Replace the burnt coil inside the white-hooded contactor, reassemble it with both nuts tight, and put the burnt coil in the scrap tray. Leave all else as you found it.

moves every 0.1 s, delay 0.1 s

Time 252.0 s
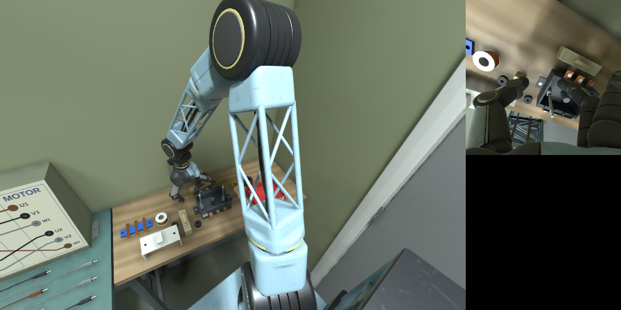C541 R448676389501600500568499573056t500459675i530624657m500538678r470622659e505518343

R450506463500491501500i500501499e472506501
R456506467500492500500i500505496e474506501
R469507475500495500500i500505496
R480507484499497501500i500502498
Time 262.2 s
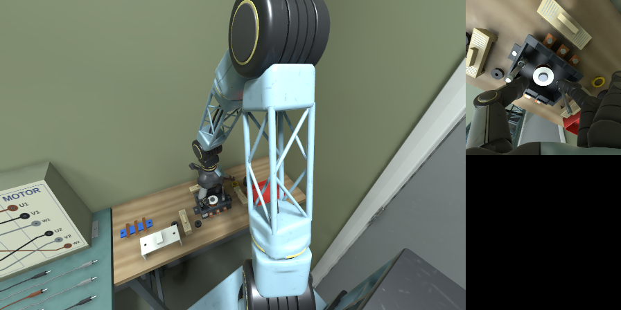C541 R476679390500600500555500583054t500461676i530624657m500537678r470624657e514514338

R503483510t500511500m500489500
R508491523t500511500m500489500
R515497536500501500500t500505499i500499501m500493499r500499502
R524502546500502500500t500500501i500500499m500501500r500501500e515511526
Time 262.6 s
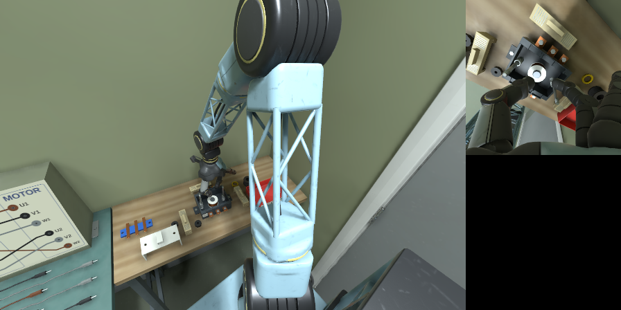C541 R478673396500600500555500583030t500472676i530624657m500525678r470625657e516513335

R534506549t500501501m500500501
R541510545500502500500t500503499i500501500m500495499r500499500
R544514538t500513496i500498503m500480494r500495504
R539518527501501500500t500502500i500501500m500499500r500501500
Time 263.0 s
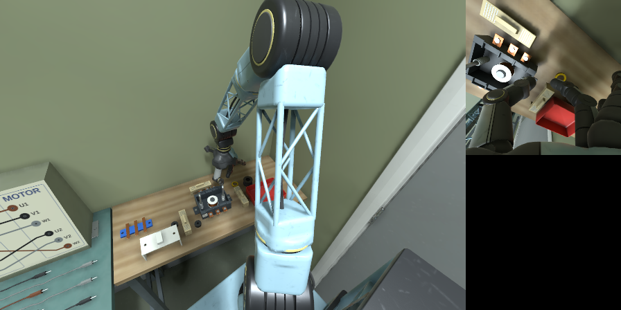C541 R492676414500600499558501582024t500474675i530624657m500522677r470623658e522518345

R529523517501501500500t500504499i500499501m500496499r500501500
R516521508t500496502i500501499m500509503r500503498
R506515503
R501507500m500505502
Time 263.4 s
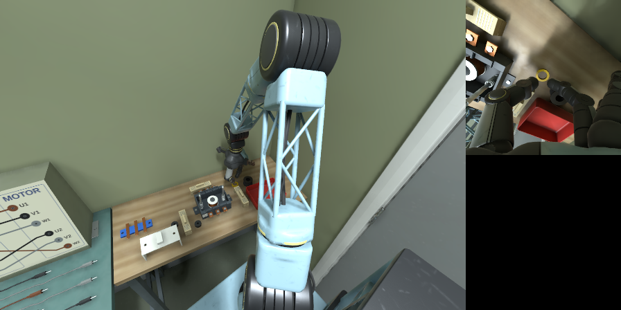C541 R502684420499600499558501581018t500478675i530624658m500519677r470625657e527523354

hold
hold
hold
R499504498
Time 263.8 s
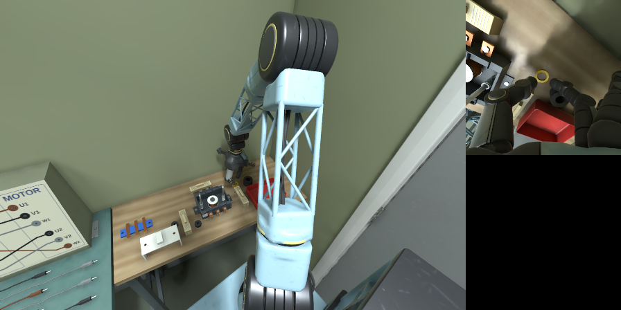C541 R502685420499600500558500581023t500476676i530624657m500522678r470625657e527524355

R498508497500500499500
R498511497
R499510499
R501508500
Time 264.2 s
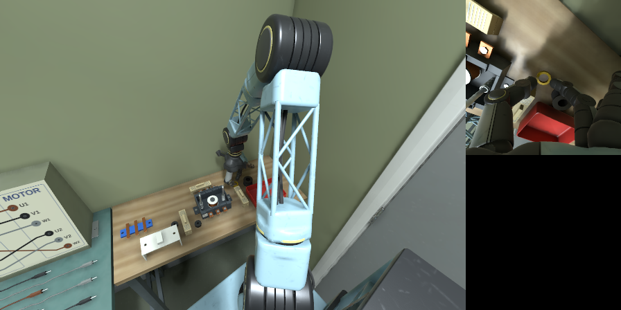C541 R502688419500600500558500581023t500476676i530624657m500522678r470624657e526525356

R501505500
hold
hold
hold
Rt500504500m500497500
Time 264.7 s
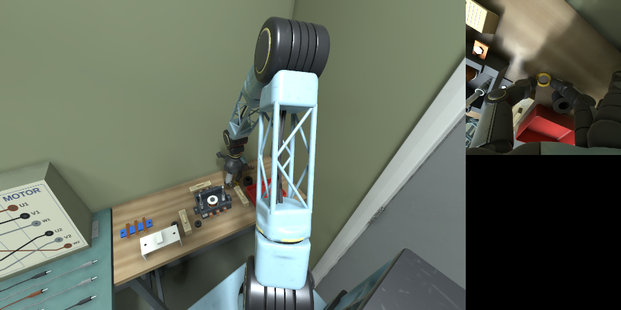C541 R502690419500600500558500581023t500476676i530624657m500522678r470624657e525526358

Rt500505500m500495500
Rt500505500m500495500
Rt500505500m500495500
Rt500505500m500495500
Rt500505500m500495500
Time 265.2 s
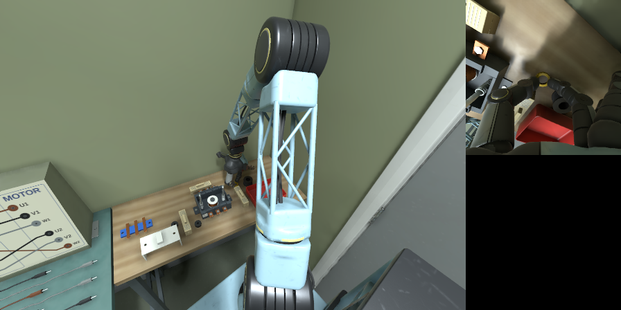C541 R502690419500600500558500581013t500481676i530624657m500517678r470624657e525526358

Rt500501500m500499500
Rt500514494i500497503m500478490r500498502
Rt500528485i500493506m500458474r500495504
Rt500538476m500446459r500491507
R500501500i500492506r500492506
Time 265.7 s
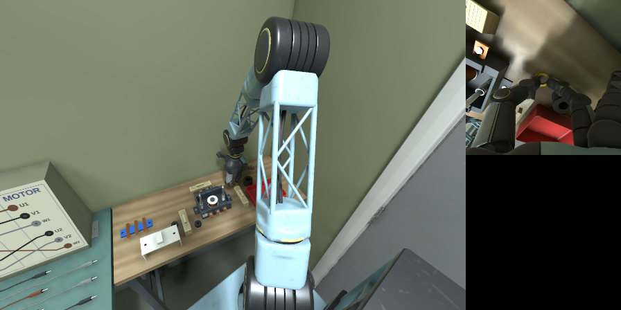C541 R502690419500600500558500581010t500483676i530622659m500516679r470622659e525526358

R500503500i500492506r500492506
R500504500i500492506r500492505
R500506500i500492505r500492505
Ri500492505r500492505
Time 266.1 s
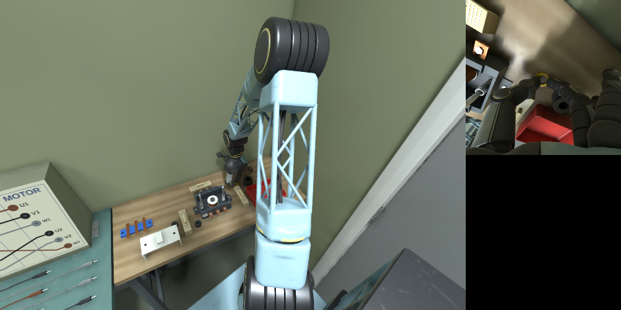C541 R502690420500600500558500581010t500483676i530612667m500516679r470612667e525526358

R500505500t500537477i500492505r500492505
R500502500i500492504r500492505
R500498500r500492504
R500491500e505496494
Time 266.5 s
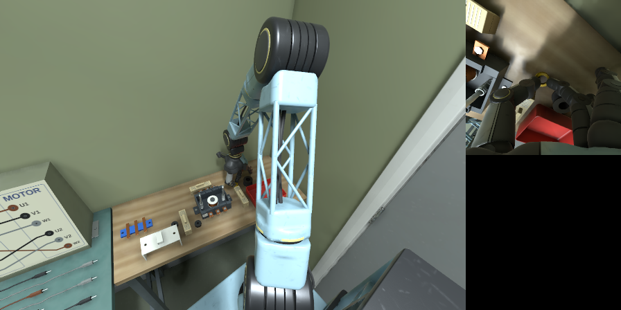C541 R502690420500600500558500581010t500483676i530602673m500516679r470602673e525526358

R500482500i500495502
R497475498r500497501
R490473495
R479475489
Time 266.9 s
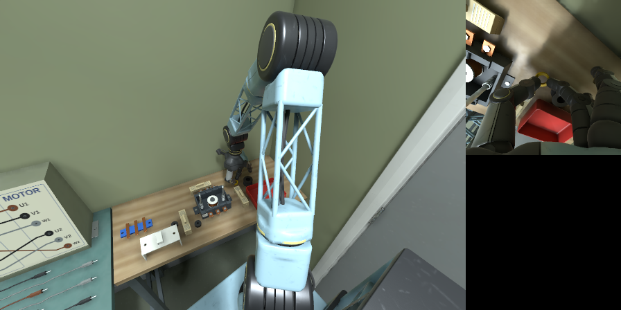C541 R502684419500600500559500581010t500483676i530596675m500516679r470596676e526523354

R468478481
R460483471
R458488461500500501500e484487476
R463494455e487488476
